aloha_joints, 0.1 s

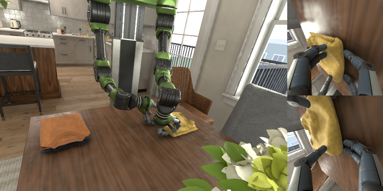R joints -15 10 81 83 -78 93, 506 95 34, -3 68 -73, 3 -73 -68, 42, tips 0 -30 146, 12 29 147, -12 29 147. L joints -16 42 48 4 -99 119, 619 132 34, -28 61 -74, 5 -76 -64, 41, tips 0 30 146, 12 -29 147, -12 -29 146. Torso joints 553. Base. Camera 1158 -210 465, -87 28 -39, 26 96 12
[-0.279, 0.726, 0.836, 0.073, -1.730, 2.074, 0.33, 0.000, 0.030, 0.146, 0.012, -0.029, 0.147, -0.012, -0.029, 0.146, -0.255, 0.176, 1.418, 1.442, -1.362, 1.617, 0.34, 0.000, -0.030, 0.146, 0.012, 0.029, 0.147, -0.012, 0.029, 0.147, 0.553, 0.000, 0.000, 0.000]

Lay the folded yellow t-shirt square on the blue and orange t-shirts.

[-0.269, 0.708, 0.868, 0.071, -1.745, 2.066, 0.33, 0.000, 0.029, 0.146, 0.012, -0.029, 0.146, -0.012, -0.029, 0.146, -0.272, 0.176, 1.419, 1.441, -1.344, 1.621, 0.33, 0.000, -0.029, 0.146, 0.012, 0.030, 0.147, -0.012, 0.029, 0.147, 0.553, 0.000, 0.000, 0.000]
